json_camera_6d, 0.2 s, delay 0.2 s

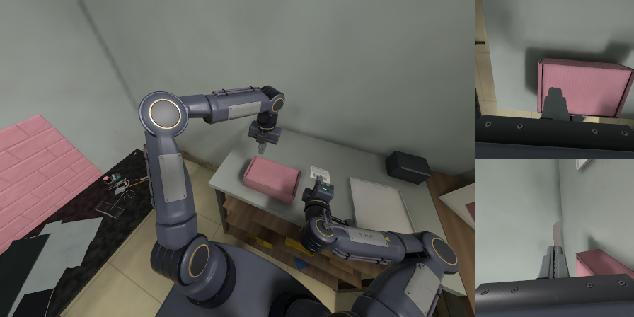R 292 80 569, 42 -51 75, -10 80 60, 0. L 99 -33 658, 0 67 74, 90 32 -29, 0. Base. Camera 618, 0 -67 -75
{"right": {"position": [0.292, 0.080, 0.569], "rotation": [0.902, 0.324, -0.285, -0.098, 0.797, 0.596], "gripper": 0.000}, "left": {"position": [0.099, -0.033, 0.658], "rotation": [0.433, -0.667, 0.606, 0.901, 0.324, -0.288], "gripper": 0.000}, "base": [0.000, 0.000, 0.000]}

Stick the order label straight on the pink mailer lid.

{"right": {"position": [0.285, 0.080, 0.568], "rotation": [0.901, 0.324, -0.290, -0.099, 0.801, 0.590], "gripper": 0.004}, "left": {"position": [0.099, -0.033, 0.658], "rotation": [0.433, -0.667, 0.606, 0.901, 0.324, -0.287], "gripper": 0.000}, "base": [0.000, 0.000, 0.000]}
